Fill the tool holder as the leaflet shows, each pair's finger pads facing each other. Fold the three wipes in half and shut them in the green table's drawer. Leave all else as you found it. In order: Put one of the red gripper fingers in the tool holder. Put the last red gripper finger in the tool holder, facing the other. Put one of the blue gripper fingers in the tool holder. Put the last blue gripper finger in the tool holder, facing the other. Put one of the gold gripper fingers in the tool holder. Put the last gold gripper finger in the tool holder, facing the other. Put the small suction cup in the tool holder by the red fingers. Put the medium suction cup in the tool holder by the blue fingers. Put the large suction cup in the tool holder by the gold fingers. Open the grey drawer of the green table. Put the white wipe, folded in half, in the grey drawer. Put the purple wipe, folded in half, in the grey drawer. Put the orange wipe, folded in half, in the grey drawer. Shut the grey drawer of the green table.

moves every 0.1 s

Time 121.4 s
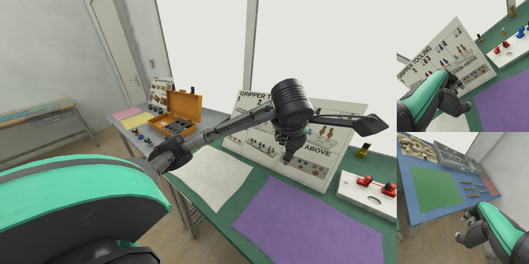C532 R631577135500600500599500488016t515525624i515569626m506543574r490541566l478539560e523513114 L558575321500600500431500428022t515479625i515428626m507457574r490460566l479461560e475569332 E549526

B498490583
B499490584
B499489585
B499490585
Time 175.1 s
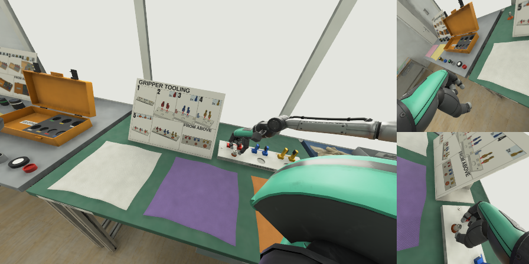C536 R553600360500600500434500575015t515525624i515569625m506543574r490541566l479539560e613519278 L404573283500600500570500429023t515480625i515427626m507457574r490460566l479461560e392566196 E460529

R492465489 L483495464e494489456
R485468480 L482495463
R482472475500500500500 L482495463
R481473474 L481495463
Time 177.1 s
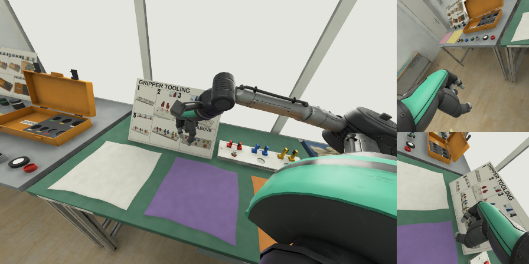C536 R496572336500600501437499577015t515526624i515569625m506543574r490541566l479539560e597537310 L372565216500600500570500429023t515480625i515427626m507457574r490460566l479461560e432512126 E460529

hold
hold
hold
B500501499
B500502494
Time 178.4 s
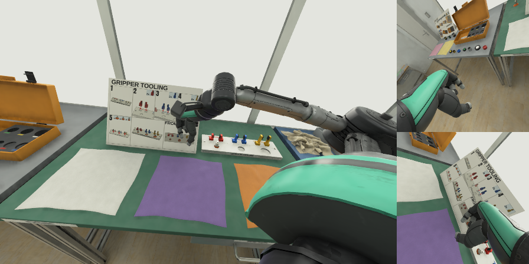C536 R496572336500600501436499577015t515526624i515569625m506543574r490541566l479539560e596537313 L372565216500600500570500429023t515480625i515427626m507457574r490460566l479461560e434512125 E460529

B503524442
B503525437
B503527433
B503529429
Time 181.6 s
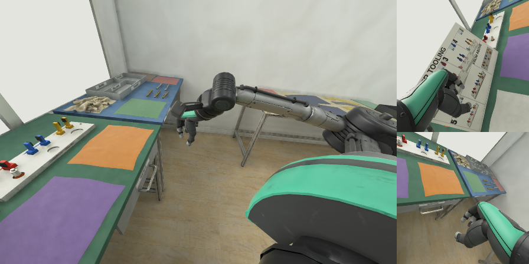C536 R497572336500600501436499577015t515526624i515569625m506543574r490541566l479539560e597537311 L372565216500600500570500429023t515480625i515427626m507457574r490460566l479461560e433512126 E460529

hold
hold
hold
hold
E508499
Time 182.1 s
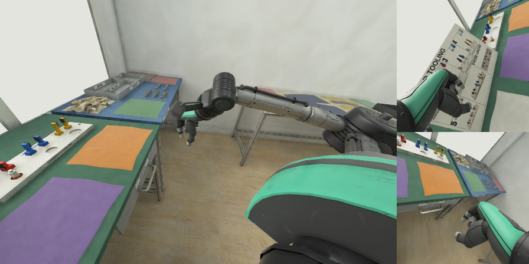C536 R497572336500600501437499577015t515526624i515569625m506543574r490541566l479539560e597537310 L372565216500600500570500429023t515480625i515427626m507457574r490460566l479461560e432512126 E460529

E527499
E555498
E587497
E616496
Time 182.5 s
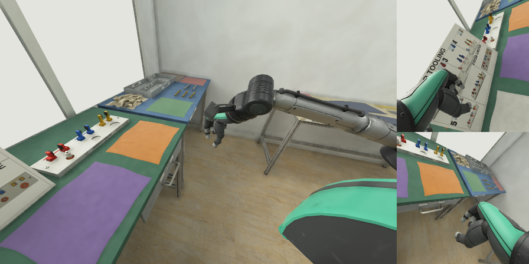C537 R524572333500600501457499591015t515526624i515569625m506543574r490541566l479539560e615537284 L373564248500600500551500414023t515480625i515427626m507457574r490460566l479461560e409512146 E474528

E639496
E654495
E661495
E660495
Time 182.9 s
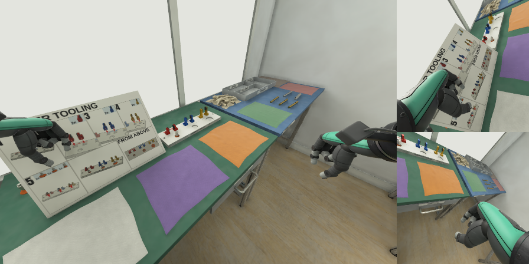C536 R584572297501600500521499598015t515526624i515569625m506543574r490541566l479539560e626537203 L412565320500600500488500401023t515480625i515427626m507457574r490460566l479461560e379512217 E512527

E649496
E630496
E604497
E572498
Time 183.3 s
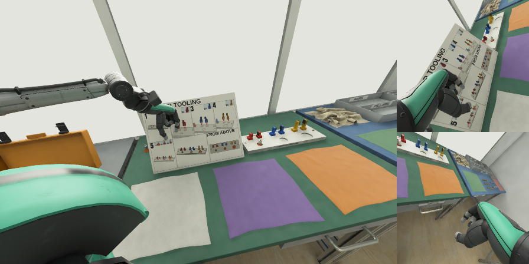C533 R608573244501600500568499573015t515526624i515569625m506543574r490541566l479539560e595538141 L473566352500600500439500421023t515480625i515427626m507457574r490460566l479461560e391513281 E543526

hold
hold
hold
hold
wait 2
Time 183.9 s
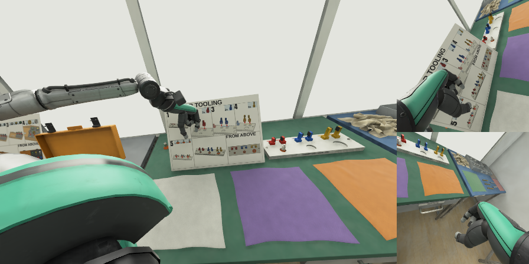C532 R609574233501600500575499566015t515526624i515569625m506543574r490541566l479539560e587538132 L485566354500600500431500427023t515480625i515427626m507457574r490460566l479461560e397514291 E549526

hold
L492500501500501500500
L483501502500502500500
L473502502500503500500
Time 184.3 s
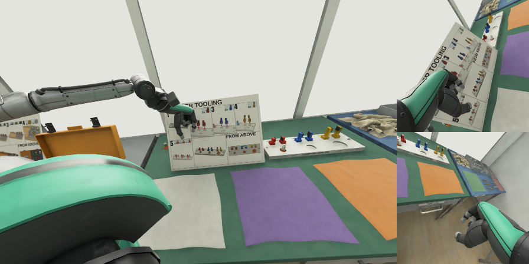C532 R609574233501600500575499566015t515526624i515569625m506543574r490541566l479539560e587538132 L482566354500600500430500428023t515480625i515427626m507457574r490460566l479461560e396514288 E549526

L466502503500504500500
L463502504500505500500
L462503504500505500500
L463503504499504500500
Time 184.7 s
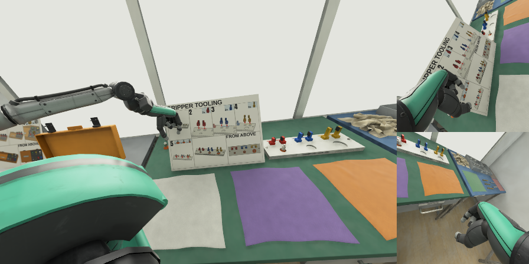C532 R609574233501600500575499566015t515526624i515569625m506543574r490541566l479539560e587538132 L465568356501600500425501434023t515480625i515427626m507457574r490460566l479461560e391518278 E549526

L463503504499504501500
L465504507501506502500
L467505512502507503500
L470507517502507504500
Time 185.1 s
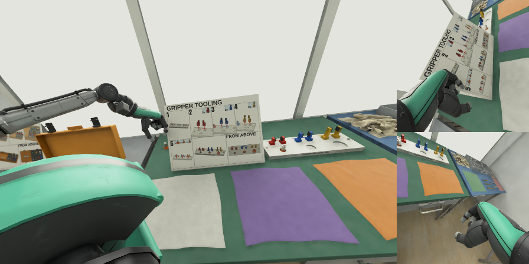C532 R609574233501600500575499566015t515526624i515569625m506543574r490541566l479539560e587538132 L450570360498600502420499440023t515480625i515427626m507457574r490460566l479461560e389523274 E549526

L471509520502508506500
L472509521503508507500
L473509522504508506500
L476510523504508505500
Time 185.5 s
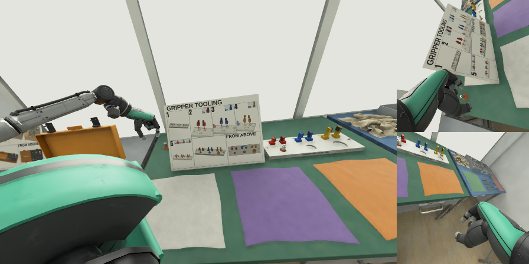C532 R609574233501600500575499566015t515526624i515569625m506543574r490541566l479539560e587538132 L437574370490599507413495451023t515480625i515427626m507457574r490460566l479461560e389526278 E549526

L481512525503507505500
L489514528503506504500
L496516531504506502500
L499517532504505502500
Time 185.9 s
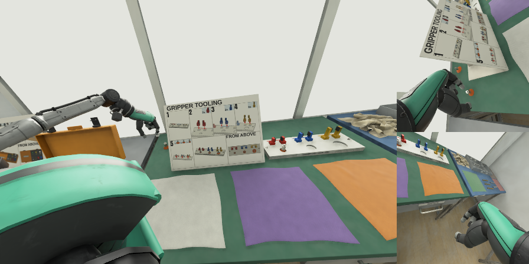C532 R609574233501600500575499566015t515526624i515569625m506543574r490541566l479539560e587538132 L433580381487598512410493458023t515480625i515427626m507457574r490460566l479461560e391529288 E549526

L500518531503505502500
L503522527503504501500
L506526522
L508529518
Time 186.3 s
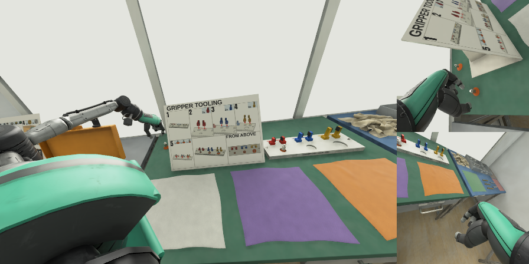C532 R609574233501600500575499566015t515526624i515569625m506543574r490541566l479539560e587538132 L435591394486598516407493463023t515480625i515427626m507457574r490460566l479461560e395533299 E549526

L509530516
L508525513
L506518509
L503509504
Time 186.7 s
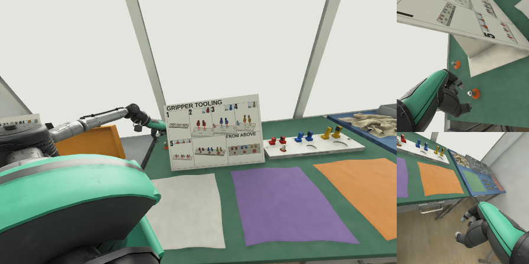C532 R609574233501600500575499566015t515526624i515569625m506543574r490541566l479539560e587538132 L438601399486598516407493463023t515480625i515427626m507457574r490460566l479461560e399536305 E549526

hold
hold
hold
hold
L500503501500501500500
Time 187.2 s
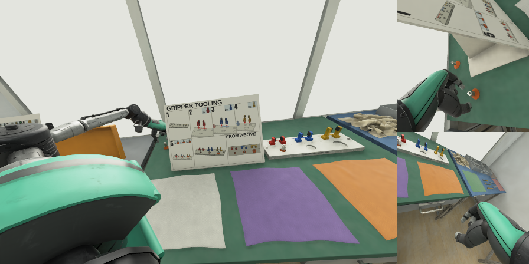C532 R609574233501600500575499566015t515526624i515569625m506543574r490541566l479539560e587538132 L438601399486598517408493463023t515480625i515427626m507457574r490460566l479461560e399536306 E549526

L501506501500502500500
L503509502501503499500
L504511502501503499500
L502513501
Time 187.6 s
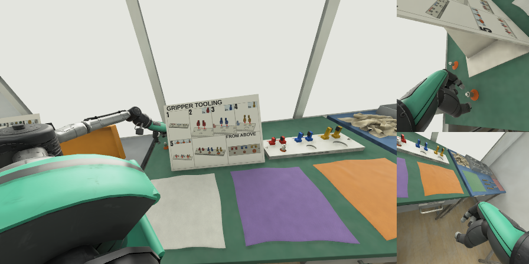C532 R609574233501600500575499566015t515526624i515569625m506543574r490541566l479539560e587538132 L439604399487598518406494466023t515480625i515427626m507457574r490460566l479461560e400537307 E549526

L500513501
L500511500
L501507500
L500504500
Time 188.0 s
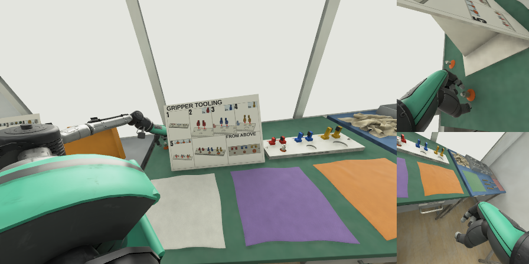C532 R609574233501600500575499566015t515526624i515569625m506543574r490541566l479539560e587538132 L439609400488598518406494466023t515480625i515427626m507457574r490460566l479461560e401538308 E549526

L500501500
hold
hold
Lt500496500i500504500
Lt500494500i500506500
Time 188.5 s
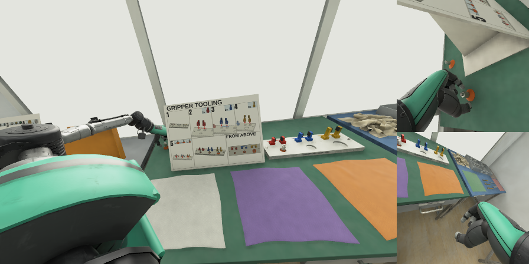C532 R609574233501600500575499566015t515526624i515569625m506543574r490541566l479539560e587538132 L439610400488598518406494466022t515479625i515427626m507457574r490460566l479461560e401538308 E549526

Lt500494500i500506500
Lt500495500i500506500
Lt500495500i500506500
Lt500495500i500506500
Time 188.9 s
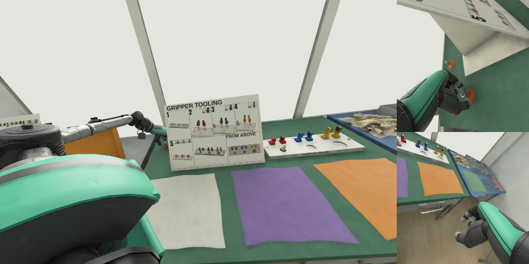C532 R609574233501600500575499566015t515526624i515569625m506543574r490541566l479539560e587538132 L439610400488598518406494466013t515473625i515434626m507457574r490460566l479461560e401538308 E549526

Lt500495500i500507500
Lt500495500i501507500
Lt500495500i501507500
Lt500496498i501505498
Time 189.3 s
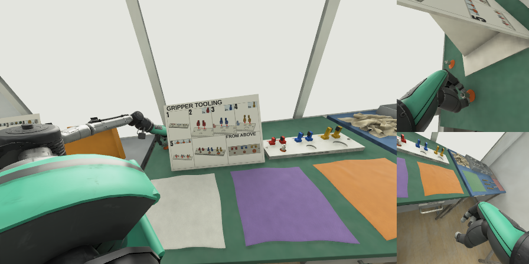C532 R609574233501600500575499566015t515526624i515569625m506543574r490541566l479539560e587538132 L439609400488598518406494466005t515468625i516440627m507457574r490460566l479461560e401538308 E549526

Lt501490496i502511495m500500498r500499498l500500498
Lt502483494i503517493m500500497r500500497l501500497
Lt502482494i503517493m500500497
Lm500500497r500500497l501499497
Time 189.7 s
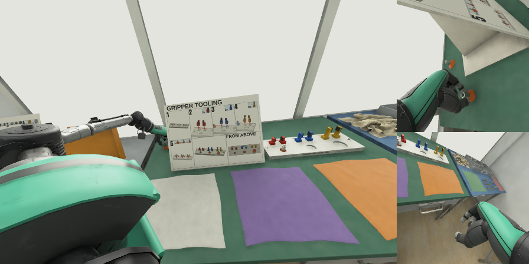C532 R609574233501600500575499566015t515526624i515569625m506543574r490541566l479539560e587538132 L439610400488598518406494466002t515467624i517442625m507457572r490460564l479461557e401538308 E549526

Li502516494m500500497r500500497
Lm500500497l500500498
Lm500500497r500500497l500500498
hold
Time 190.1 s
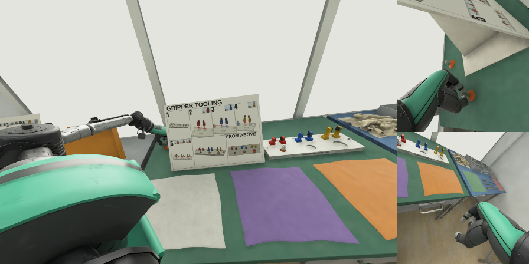C532 R609574233501600500575499566015t515526624i515569625m506543574r490541566l479539560e587538132 L439610400488598518406494466001t515466624i516443625m507456568r490460560l479460554e401538308 E549526

Lm500500497r500499497l500499498
L500498500
L500491500m500500497r500499498l500499498
L499481499
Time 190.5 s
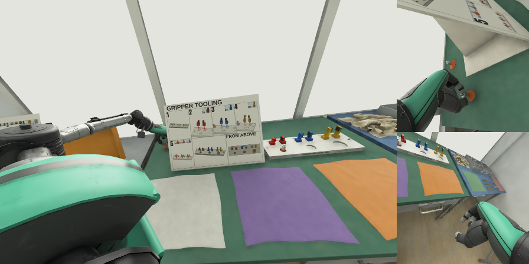C532 R609574233501600500575499566015t515526624i515569625m506543574r490541566l479539560e587538132 L439607400488598518406494466001t515465624i516443625m507456565r490459558l478459552e401537308 E549526

L496471494
L493464490500500499500m500499498r500499499l500499499
L490462485
L488463481
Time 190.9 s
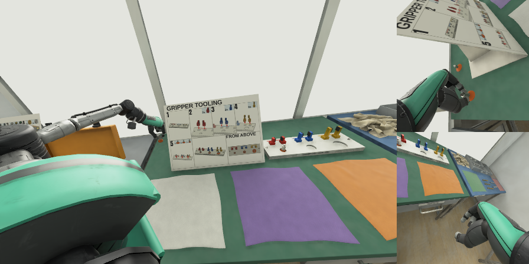C532 R609574233501600500575499566015t515526624i515569625m506543574r490541566l479539560e587538132 L436592395488598519406495466001t515465624i516443625m507455563r490458556l478458551e397534302 E549526

L490468476r499499499
L494473471
L497477465
L500481462
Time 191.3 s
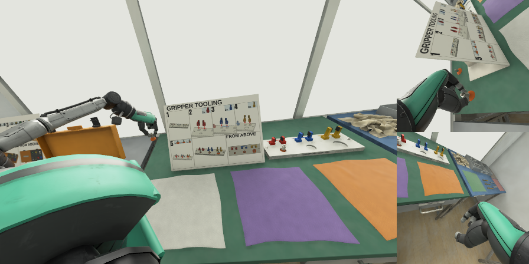C532 R609574233501600500575499566015t515526624i515569625m506543574r490541566l479539560e587538132 L433581381488598519406495466001t515465624i516443625m507455563r490458556l478458551e392531289 E549526

L504484461
L508486462
L516491464499498500500e495497471
L524496466499497500500e497496476
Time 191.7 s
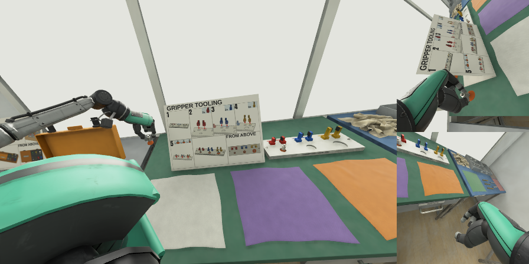C532 R609574233501600500575499566015t515526624i515569625m506543574r490541566l479539560e587538132 L437576367488597518406495465001t515465624i516443625m507455563r490458556l478458551e389528275 E549526

L528498467499497499500
L528498467499497499500
L529499469499497500500
L532499474500498500500e500497492
